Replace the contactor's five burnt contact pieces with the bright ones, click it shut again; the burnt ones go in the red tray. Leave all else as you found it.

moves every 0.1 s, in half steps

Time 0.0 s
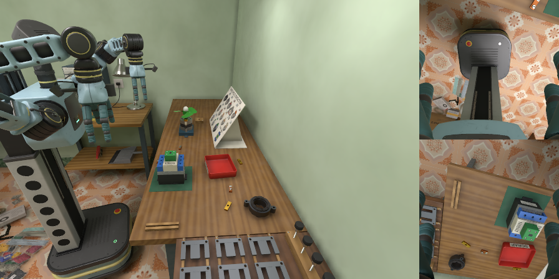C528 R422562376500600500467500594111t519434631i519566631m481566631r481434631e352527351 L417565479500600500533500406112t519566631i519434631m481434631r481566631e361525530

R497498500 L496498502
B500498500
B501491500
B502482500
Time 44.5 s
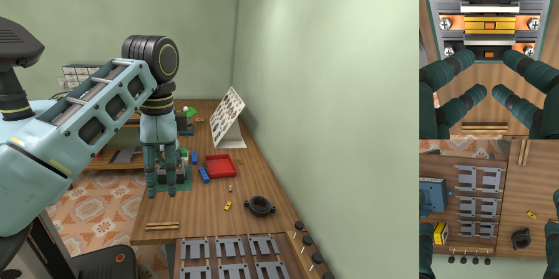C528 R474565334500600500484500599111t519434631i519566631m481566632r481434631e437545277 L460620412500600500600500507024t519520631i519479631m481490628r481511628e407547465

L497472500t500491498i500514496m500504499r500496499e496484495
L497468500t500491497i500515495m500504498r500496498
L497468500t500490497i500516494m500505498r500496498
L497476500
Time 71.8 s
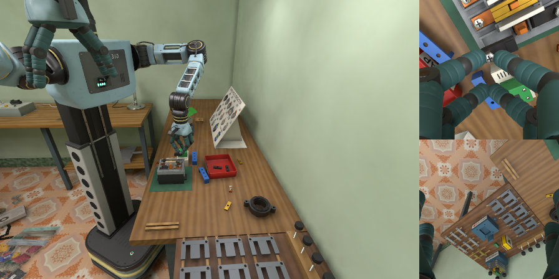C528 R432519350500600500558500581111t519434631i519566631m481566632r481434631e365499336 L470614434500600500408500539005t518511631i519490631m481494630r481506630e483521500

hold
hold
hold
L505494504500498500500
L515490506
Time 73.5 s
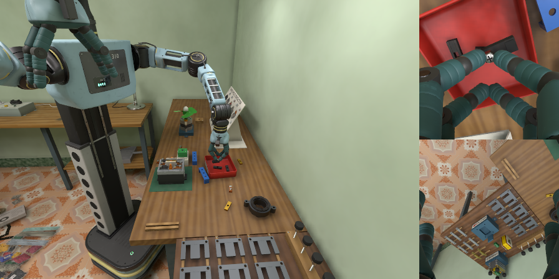C528 R432519350500600500558500581111t519434631i519566631m481566632r481434631e365499336 L512627441500600500402500518005t518511631i519490631m481494630r481506630e483533501

hold
hold
hold
L498510503
L496522502
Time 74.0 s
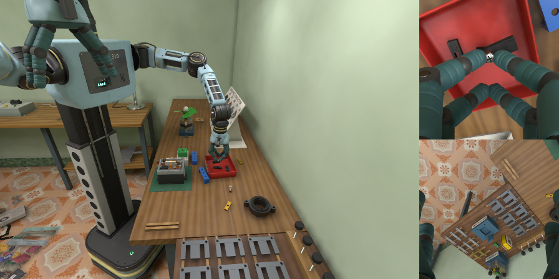C528 R432519350500600500558500581111t519434631i519566631m481566632r481434631e365499336 L512627441500600500402500518005t518511631i519490631m481494630r481506630e483533501

L496540502e496522482
L499552502497500500500e495528476
L498552503e495532481
L498542503
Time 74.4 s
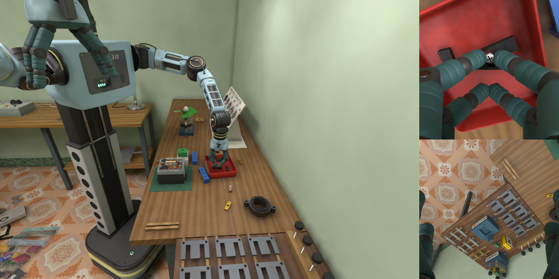C528 R432520350500600500558500581111t519434631i519566631m481566632r481434631e365500336 L512635441500600500402500518005t518511631i519490631m481494630r481506630e482537498

L498526503
L499516502
L499506502
hold
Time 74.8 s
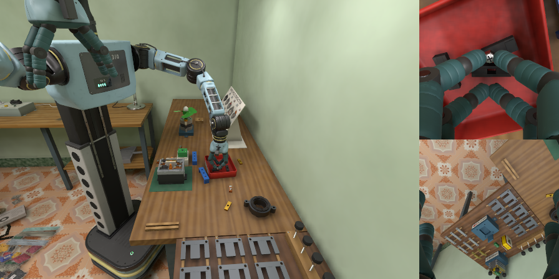C528 R432519350500600500558500581111t519434631i519566631m481566632r481434631e365500336 L512639441500600499402500518005t518511631i519490631m481494630r481506630e481540497

hold
hold
Lt500495499i500509497m500505498r500495498
Lt500498499i500503499m500502499r500498499
Lt500501500i500499500m500499500r500501500
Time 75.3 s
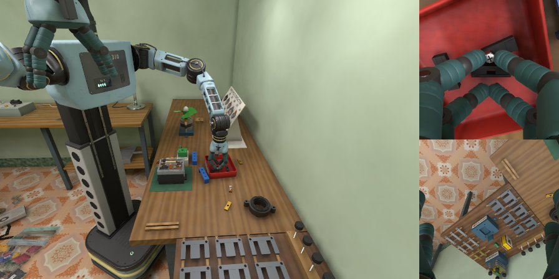C528 R432519350500600500558500581111t519434631i519566631m481566632r481434631e365500336 L512639441500600499402500518007t518512631i519489631m481493630r481507630e481540497

Lt500503500i500497500m500497500r500503500
Lt500504500i500496500m500496500r500504500
hold
Lt500501499m500495500r500505500
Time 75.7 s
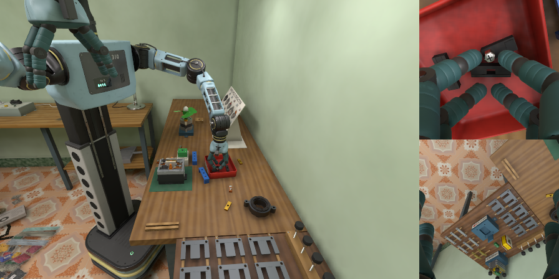C528 R432519350500600500558500581111t519434631i519566631m481566632r481434631e365500336 L512639441500600499402500518014t518516631i519486631m481490630r481510630e481540497

Lm500495501r500505501
hold
L499496502
L499492502r500502500
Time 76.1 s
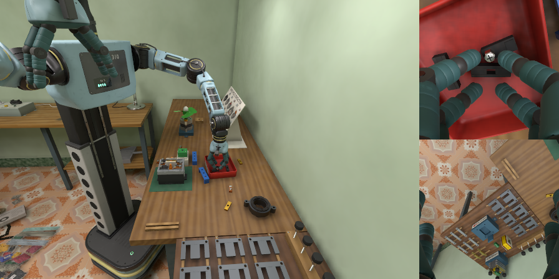C528 R432519350500600500558500581111t519434631i519566631m481566632r481434631e365500336 L512639441500600499402500518014t518515630i519485631m481486631r481514631e481540497

L499484502t500500501m500499500
L498476503500498500500
L495458504
L488440503500492500500
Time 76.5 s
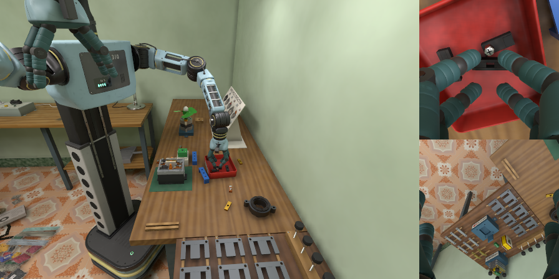C528 R432520350500600500558500581111t519434631i519566631m481566632r481434631e365500336 L511634441500600499402500517014t518515631i519485631m481485631r481516631e482538498

L466432505500476500500
L442434506500456500500
L416450511502430501500
L399468511502408501500
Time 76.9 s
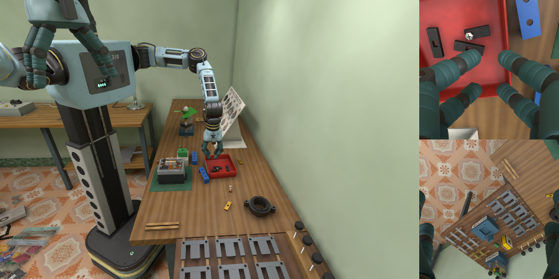C528 R432519350500600500558500581111t519434631i519566631m481566632r481434631e365500336 L502624442501600499400501490014t518515631i519485631m481485631r481516631e483529504

L389486511500394503500
L386496511499386502500e501494518
L388500512499384502500
L390500512499384502500
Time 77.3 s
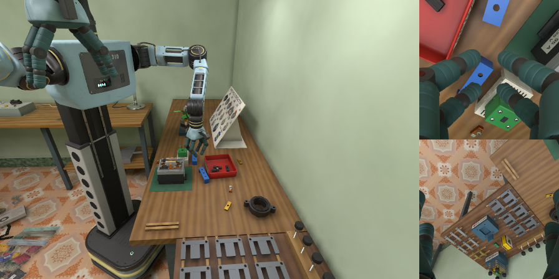C528 R432519350500600500558500581111t519434631i519566631m481566632r481434631e365500336 L483623444501600500427500432014t518515631i519485631m481485631r481516631e483526508

L393500512500384503500
L394500510500384503500
L394498510502384501500
L392498511500384500500
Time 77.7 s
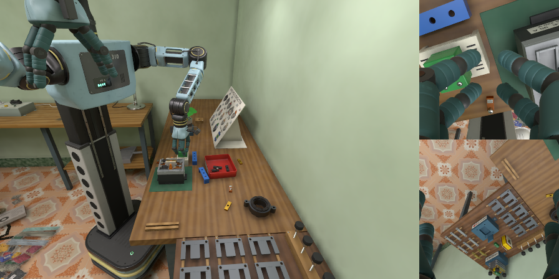C528 R432519350500600500558500581111t519434631i519566631m481566632r481434631e365500336 L466623445501600500485500401014t518515631i519485631m481485631r481516631e483528508

L390500512500384500500
L389502511499384502500e499532482
L389504511499386502500
L389508511499390502500
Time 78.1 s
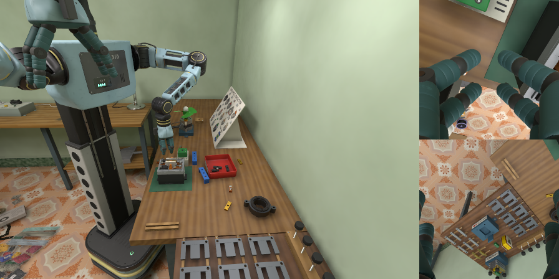C528 R432519350500600500558500581111t519434631i519566631m481566632r481434631e365500336 L450623447501600500542500409014t518515631i519485631m481485631r481516631e483533505

L399522511499406502500
L416534509499428502500
L444544508499456502500
L469542504
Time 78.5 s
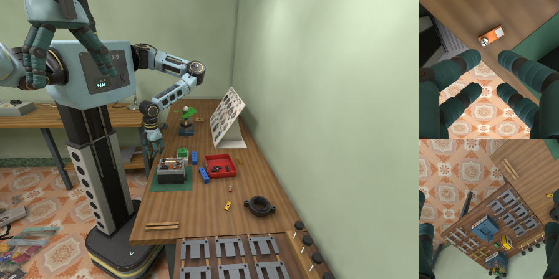C528 R432519350500600500558500581111t519434631i519566631m481566632r481434631e365500336 L434629448500600500579500438014t518515631i519485631m481485631r481516631e481544501

L488528503500492500500
L496514502
hold
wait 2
L499508504
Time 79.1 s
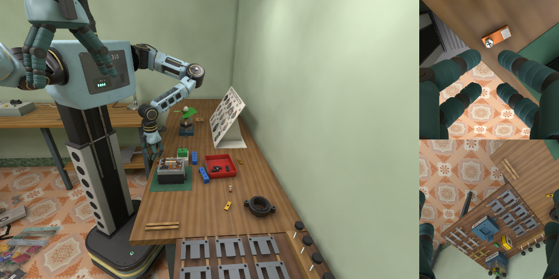C528 R432520350500600500558500581111t519434631i519566631m481566632r481434631e365500336 L433632448500600500580500440014t518515631i519485631m481485631r481516631e480547500

L499516504
L499530504e498510499
L500536503499498502500e493514492
L500538503
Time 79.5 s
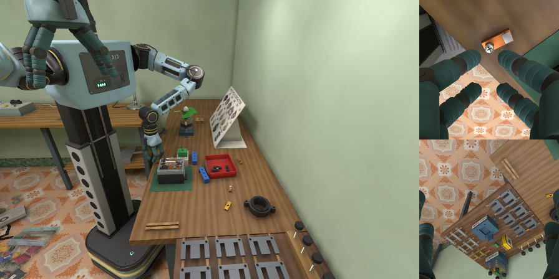C528 R432520350500600500558500581111t519434631i519566631m481566632r481434631e365500336 L433635448500600500580500440014t518515631i519485631m481485631r481516631e479548500

L500530503
L498522503500500500500
L499514502
hold
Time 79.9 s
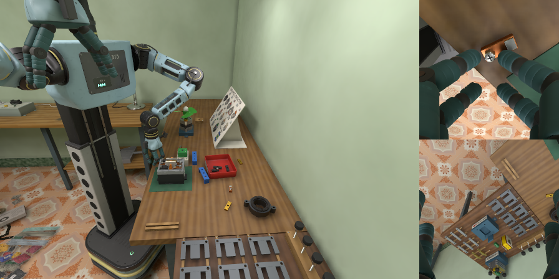C528 R432519350500600500558500581111t519434631i519566631m481566632r481434631e365500336 L433641448500600500580500440014t518515631i519485631m481485631r481516631e478550499

L499502502
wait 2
Lt500495500i500506500m500505500r500496500
hold
Lt500494500i500506500m500505500r500496500
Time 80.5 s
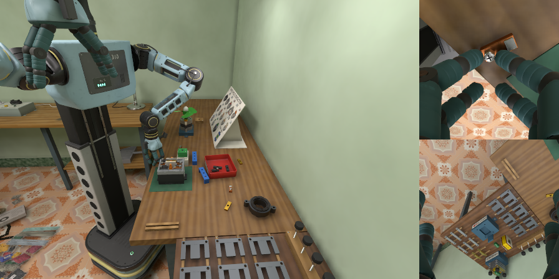C528 R432520350500600500558500581111t519434631i519566631m481566632r481434631e365500336 L433641448500600500580500440010t518513631i519487632m481487631r481514631e478551499

Lt500499500i500501499m500505500r500496500
Lm500505500r500496500
Lm500505500r500496500
Lm500504500r500496500
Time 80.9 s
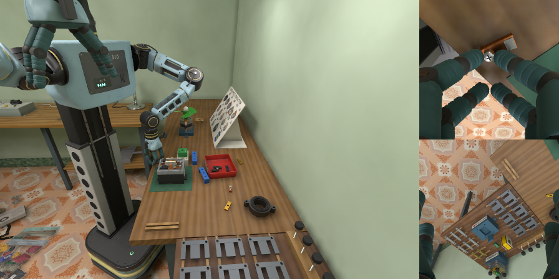C528 R432520350500600500558500581111t519434631i519566631m481566632r481434631e365500336 L433641448500600500580500440008t518512631i519487631m481494631r481509631e478550499

Lr500496500
Lt500497499i500504499m500503499r500498499
Lt500494498i500509497m500508496r500493497
Lt500492497i500511496m500510495r500491496
Lr500491496
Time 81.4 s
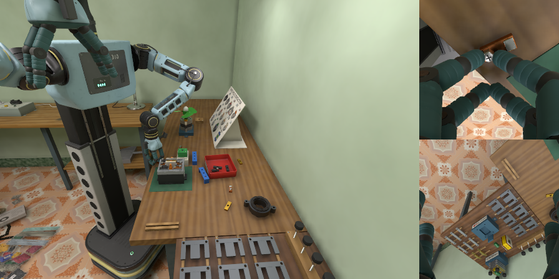C528 R432520350500600500558500581111t519434631i519566631m481566632r481434631e365500336 L433641448500600500580500440006t518510631i519488631m481495631r481507631e478551499

Li500511496
L499496502
L500492503
L500486503
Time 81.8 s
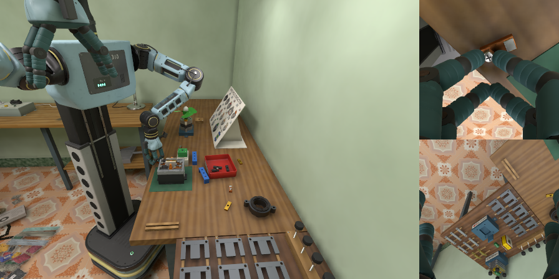C528 R432520350500600500558500581111t519434631i519566631m481566632r481434631e365500336 L433640448500600500580500440005t518510631i519489631m481495631r481507631e479550499

L500476503
L499466502
L499460502
L499460502
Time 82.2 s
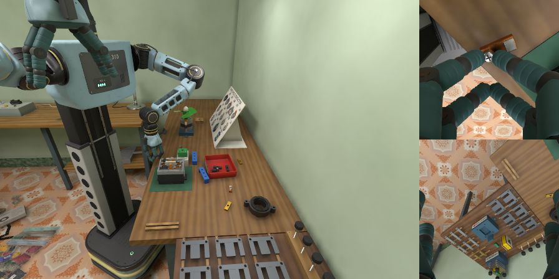C528 R432520350500600500558500581111t519434631i519566631m481566632r481434631e365500336 L433635448500600500580500440005t518510631i519489631m481495631r481507631e479548500

L499470502
hold
hold
hold
hold
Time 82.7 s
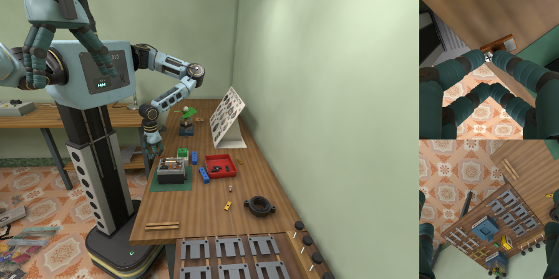C528 R432520350500600500558500581111t519434631i519566631m481566632r481434631e365500336 L433632448500600500580500440005t518510631i519489631m481495631r481507631e480546500

L505490506500506500500
L514478511502514501500
L529470517503534500500
L541470521504556501500e514442518
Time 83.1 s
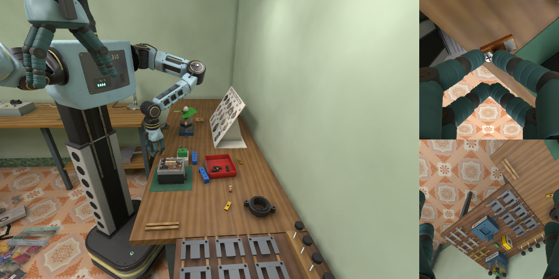C528 R432520350500600500558500581111t519434631i519566631m481566632r481434631e365500336 L436628450500600501573501432005t518510631i519489631m481495631r481507631e481543502

L552472524507582500500
L557472524510598500500
L558472519511608498500
L554474516510612497500
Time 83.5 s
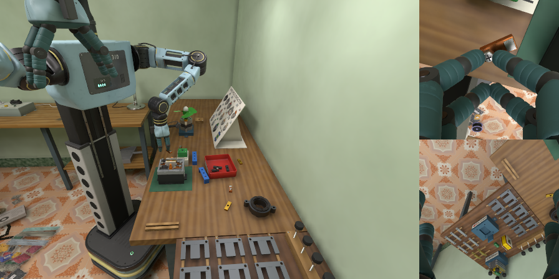C528 R432520350500600500558500581111t519434631i519566631m481566632r481434631e365500336 L446624453501600506526505404005t518510631i519489631m481495631r481507631e483532505

L548476509508614496500e500446493
L545478504508614493500e500446487
L542480497509614492500e499448479
L540480493507614490500e497468490
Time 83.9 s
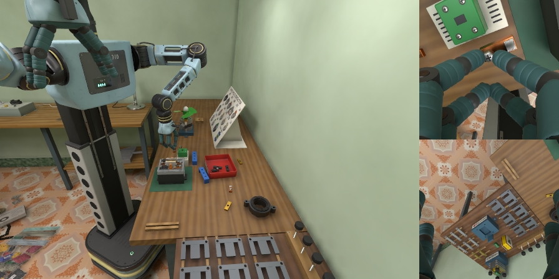C528 R432520350500600500558500581111t519434631i519566631m481566632r481434631e365500336 L453621454508599507469509405005t518510631i519489631m481495631r481507631e483523503

L538478486504614491500e498478503
L536478482503614490500e499484512
L534478475501614488500e501486518
L535478471500614490500e498488516
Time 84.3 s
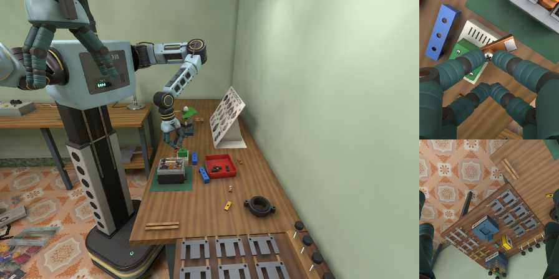C528 R432519350500600500558500581111t519434631i519566631m481566632r481434631e365500336 L460617451516599501418514444005t518510631i519489631m481495631r481507631e483520504

L535476461498614489500e501496528
L535478454497612490500
L532480451496602492500
L531486453495588494500e498490506
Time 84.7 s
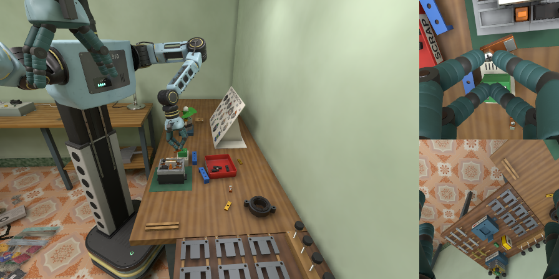C528 R432519350500600500558500581111t519434631i519566631m481566632r481434631e365500336 L466613442518598487402519511005t518510631i519489631m481495631r481507631e483518507

L523494460496564495500e501504506
L516504469497540498500e502518501
L508506483e503514502
hold
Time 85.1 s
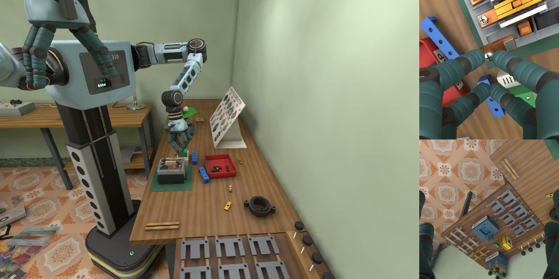C528 R432519350500600500558500581111t519434631i519566631m481566632r481434631e365500336 L469614436515597482408521533005t518510631i519489631m481495631r481507631e483519507

hold
L499500502498500499500
hold
hold
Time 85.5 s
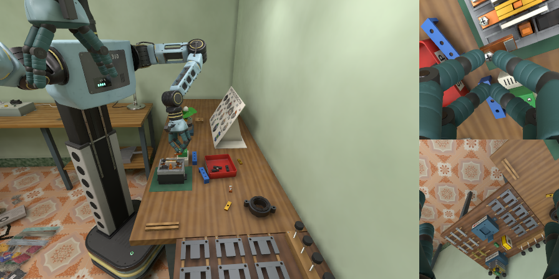C528 R432520350500600500558500581111t519434631i519566631m481566632r481434631e365500336 L469614436516597481408521533005t518510631i519489631m481495631r481507631e483520508

hold
L498506503
L498512503503498500500
L498520503
L499524502
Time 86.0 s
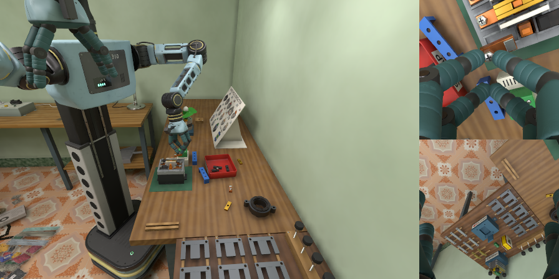C528 R432519350500600500558500581111t519434631i519566631m481566632r481434631e365500336 L469616437516597483408521533005t518510631i519489631m481495631r481507631e483521506

L499524502
L499520502
L497514500
L498510499
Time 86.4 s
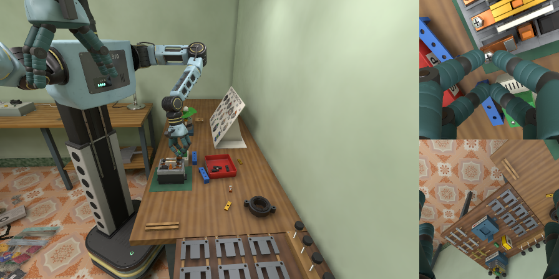C528 R432520350500600500558500581111t519434631i519566631m481566632r481434631e365500336 L469619436516597483408521533005t518510631i519489631m481495631r481507631e483523505

L498508499
L500508500
L499508502
hold
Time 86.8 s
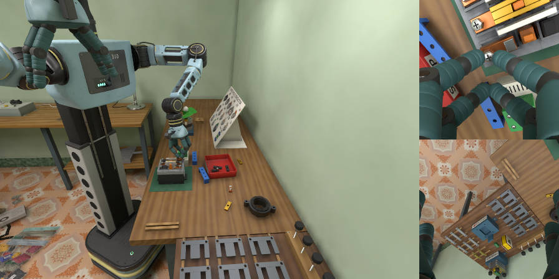C528 R432520350500600500558500581111t519434631i519566631m481566632r481434631e365500336 L469621436516597483408521533005t518510631i519489631m481495631r481507631e483524504

L494502501504500501500
L494498501509500502500
L496498499516500502500
L500498497521500506500
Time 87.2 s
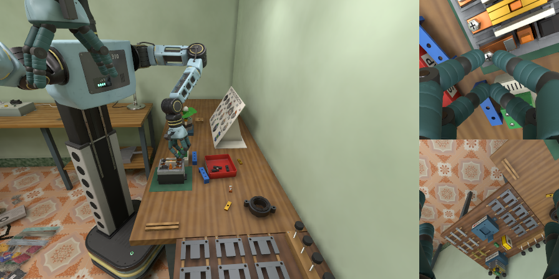C528 R432519350500600500558500581111t519434631i519566631m481566632r481434631e365500336 L469621436515598488408518534005t518510631i519489631m481495631r481507631e483524502

L501500496523500513500
L504502495519500517500
L504504498513500520500
L504506501505500519500
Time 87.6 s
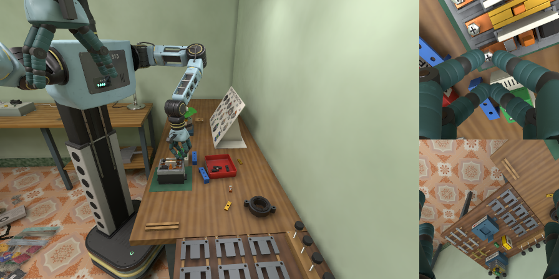C528 R432520349500600500558500581111t519434631i519566631m481566632r481434631e365500336 L469622435506600499407506535005t518510631i519488631m481495631r481507631e483524497

Lt500494498i500512495
L502502501500500507500
hold
hold
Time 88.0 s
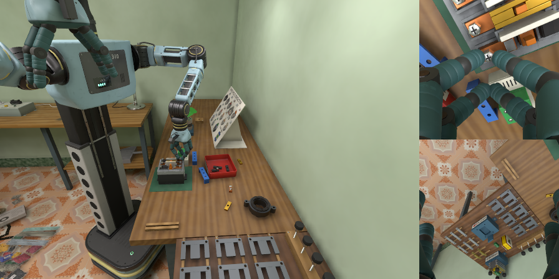C528 R432519350500600500558500581111t519434631i519566631m481566632r481434631e365500336 L470622435501600499406501535005t518510631i519488631m481495631r481507631e483525498

hold
Lt500496498i500509496m500507497r500493497
Lt500499500i500503499m500502499r500498499
Lt500501500i500499500m500499500r500501500
Lt500503500i500497500m500497500r500503500
Lt500505500i500495500m500495500r500505500
Lt500506500i500495500m500491500r500507500
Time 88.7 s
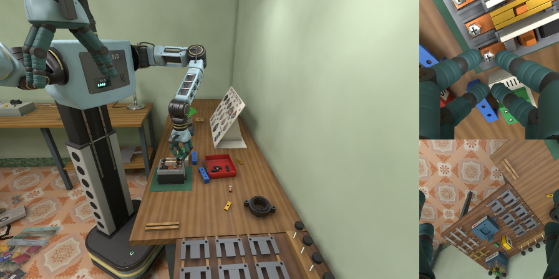C528 R432520350500600500558500581111t519434631i519566631m481566632r481434631e365500336 L470622435501600499406501535012t518513631i519485632m481491631r481511631e483525498

Lt500506500i500498500
L498500503i500500499
Lt501505501
L498496503t501505501i500501500
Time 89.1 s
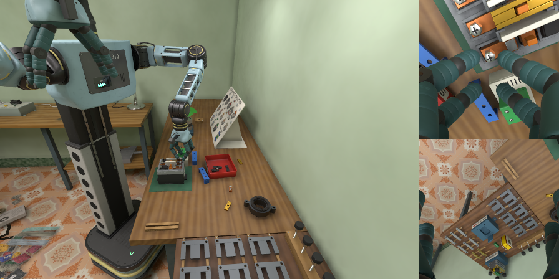C528 R432520350500600500558500581111t519434631i519566631m481566632r481434631e365500336 L470622435501600499406501535015t518515630i519484631m481485631r481515631e483525498

L496492502
L496486502t500506502
L496480502t500503501
L489470502500492500500t500497500
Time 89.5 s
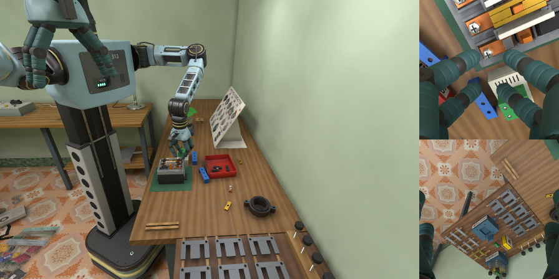C528 R432519350500600500558500581111t519434631i519566631m481566632r481434631e365500336 L469620435501600499406501535020t519520632i519484631m481484631r481516631e483524499

L474464501499478502500
L454466498499454502500t500496500
L437472497499432502500
L425476496502410501500e497492475
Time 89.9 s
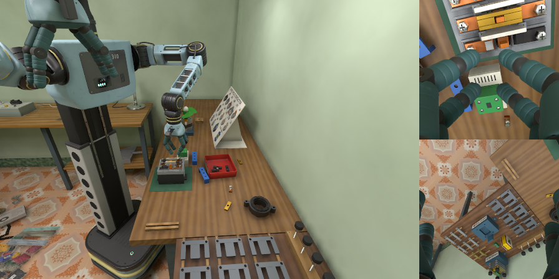C528 R432519350500600500558500581111t519434631i519566631m481566632r481434631e365500336 L462615434501600499400501508015t519516631i519484631m481484631r481516631e483522499

L421478495500400503500e494496468
L424482495500404503500
L431490495500420503500
L447502497499444502500
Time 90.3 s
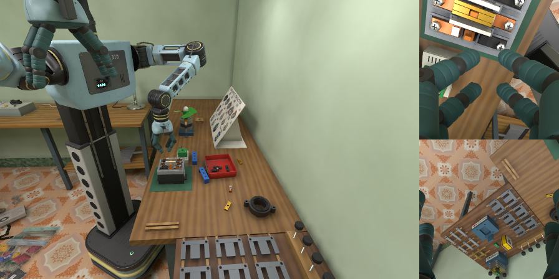C528 R432520349500600500558500581111t519434631i519566631m481566632r481434631e365500336 L451612433500600500408500461015t519516631i519484631m481484631r481516631e482522494

L464512501500468500500
hold
hold
L498502503499498502500
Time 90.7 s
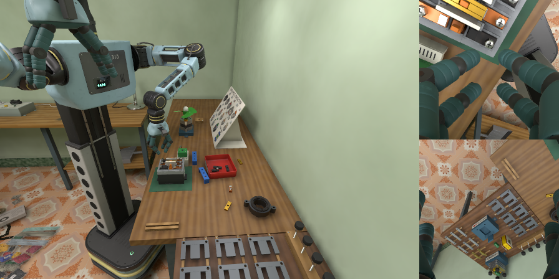C528 R432520350500600500558500581111t519434631i519566631m481566632r481434631e365500336 L446614433500600500414500449015t519516631i519484631m481484631r481516631e481523491

hold
hold
hold
L499508502
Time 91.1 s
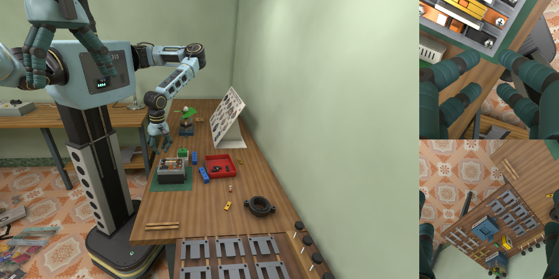C528 R432520350500600500558500581111t519434631i519566631m481566632r481434631e365500336 L446614433499600499415499448015t519516631i519484631m481484631r481516631e481523491

L499516502501502498500
L499528502
L499536502
L499536502
